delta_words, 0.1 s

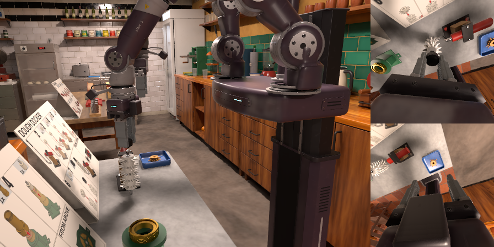R -162 139 992, 1 100 0, -5 1 100, 73. L -171 235 718, 0 100 0, 29 0 96, 31. Base. Camera 420, -1 26 97, 100 3 0

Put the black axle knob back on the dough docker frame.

R right 0 L down 3 close 13 B500500500
